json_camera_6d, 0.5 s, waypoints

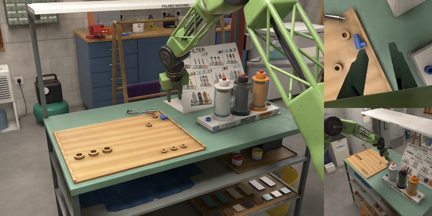R 52 -37 1382, 3 69 72, 96 -23 18, 37. Base. Camera 592, 0 -93 -38
{"arm": {"position": [0.052, -0.037, 1.382], "rotation": [-0.294, -0.681, 0.671, 0.955, -0.231, 0.184], "gripper": 0.037}, "base": [0.000, 0.000, 0.000]}

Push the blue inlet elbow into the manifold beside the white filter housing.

{"arm": {"position": [0.007, 0.019, 1.412], "rotation": [-0.322, -0.735, 0.597, 0.947, -0.264, 0.185], "gripper": 0.037}, "base": [0.000, 0.000, 0.000]}
